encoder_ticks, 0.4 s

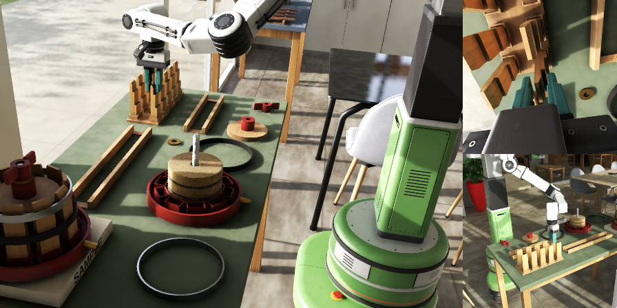R joints -62 55 91 91 -55 -90 61, 773 59 122, 0 0 -100, -100 1 0, 23. Torso joints 582. Base. Camera 290 1507 692, 13 -88 -47, -98 -18 7
1338,2668,3082,3087,1427,1023,2748,23,582,0,0,2048

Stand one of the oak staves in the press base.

1338,2669,3082,3088,1426,1023,2748,0,582,0,0,2048
